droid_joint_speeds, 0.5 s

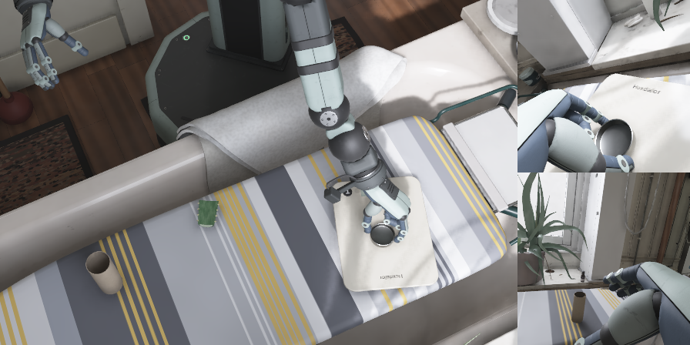R joints 143 52 33 133 0 26 -18, 492 -82 890, 26 73 -64, 93 -3 35, 81, tips 13 -10 103, 18 89 104, 3 90 105, -11 90 102. L joints 120 12 -22 93 16 3 73, 524 511 666, 33 0 -95, -3 -100 -1, 28, tips 13 -11 104, 12 -65 106, 5 -37 57, -8 -35 51. Torso joints 513. Camera 1091 536 1909, -43 -20 -88, -34 94 -5

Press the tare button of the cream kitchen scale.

[0.00, 0.00, 0.00, 0.00, 0.00, 0.00, 0.00, 0.00, 0.000, 0.000, 0.000, 0.000, 0.000, 0.000, 0.000, 0.000, 0.000, 0.000, 0.000, 0.000, 0.20, -0.14, -0.04, 0.23, 0.07, 0.02, -0.04, 0.50, 0.000, 0.017, 0.000, 0.000, -0.020, 0.000, 0.000, 0.000, 0.008, 0.000, 0.002, 0.006, 0.000]
